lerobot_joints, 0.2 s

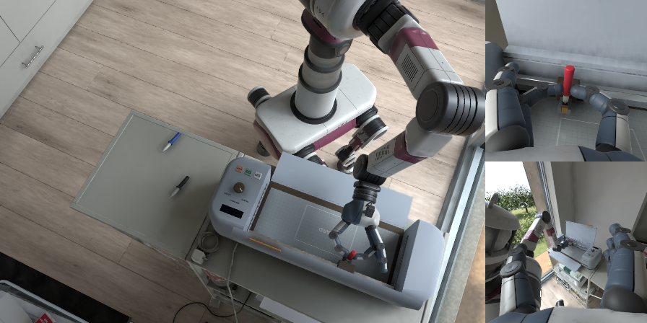R joints 146 72 91 130 -24 -31 78, 289 -79 1497, 20 98 -7, 98 -20 -3, 126, tips 0 -75 145, 23 74 147, 0 74 147, -23 74 147. L joints 141 53 -27 125 -11 80 75, 435 627 1014, 73 65 -23, 67 -75 0, 9, tips 0 16 129, 23 -78 145, 0 -11 132, -23 -88 141. Torso joints 262. Camera 762 695 2092, -20 -37 -91, -85 53 -3
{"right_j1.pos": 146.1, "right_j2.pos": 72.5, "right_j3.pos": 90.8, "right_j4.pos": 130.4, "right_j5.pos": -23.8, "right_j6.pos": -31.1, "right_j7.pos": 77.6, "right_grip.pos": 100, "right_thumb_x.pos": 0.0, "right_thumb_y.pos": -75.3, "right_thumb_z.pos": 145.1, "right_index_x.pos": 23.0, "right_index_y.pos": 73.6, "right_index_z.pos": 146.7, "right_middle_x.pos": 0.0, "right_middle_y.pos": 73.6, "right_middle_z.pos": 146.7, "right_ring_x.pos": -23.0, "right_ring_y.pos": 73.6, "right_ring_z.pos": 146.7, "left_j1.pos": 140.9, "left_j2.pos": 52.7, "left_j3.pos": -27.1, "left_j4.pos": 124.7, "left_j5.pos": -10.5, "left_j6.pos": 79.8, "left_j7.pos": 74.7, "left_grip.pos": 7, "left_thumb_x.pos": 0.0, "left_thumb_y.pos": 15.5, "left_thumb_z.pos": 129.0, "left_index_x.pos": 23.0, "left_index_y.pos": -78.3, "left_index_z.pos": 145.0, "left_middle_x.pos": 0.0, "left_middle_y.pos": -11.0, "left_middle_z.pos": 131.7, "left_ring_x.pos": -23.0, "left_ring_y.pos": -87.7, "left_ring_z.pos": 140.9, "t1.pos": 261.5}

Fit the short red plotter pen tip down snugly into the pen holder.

{"right_j1.pos": 146.1, "right_j2.pos": 72.4, "right_j3.pos": 90.8, "right_j4.pos": 130.3, "right_j5.pos": -23.8, "right_j6.pos": -31.0, "right_j7.pos": 77.6, "right_grip.pos": 100, "right_thumb_x.pos": 0.0, "right_thumb_y.pos": -75.3, "right_thumb_z.pos": 145.1, "right_index_x.pos": 23.0, "right_index_y.pos": 73.6, "right_index_z.pos": 146.8, "right_middle_x.pos": 0.0, "right_middle_y.pos": 73.6, "right_middle_z.pos": 146.8, "right_ring_x.pos": -23.0, "right_ring_y.pos": 73.6, "right_ring_z.pos": 146.8, "left_j1.pos": 139.0, "left_j2.pos": 53.8, "left_j3.pos": -25.8, "left_j4.pos": 123.8, "left_j5.pos": -11.0, "left_j6.pos": 80.2, "left_j7.pos": 74.4, "left_grip.pos": 0, "left_thumb_x.pos": 0.0, "left_thumb_y.pos": 9.3, "left_thumb_z.pos": 125.1, "left_index_x.pos": 23.0, "left_index_y.pos": -77.1, "left_index_z.pos": 145.2, "left_middle_x.pos": 0.0, "left_middle_y.pos": -0.1, "left_middle_z.pos": 124.8, "left_ring_x.pos": -23.0, "left_ring_y.pos": -88.5, "left_ring_z.pos": 140.4, "t1.pos": 261.5}
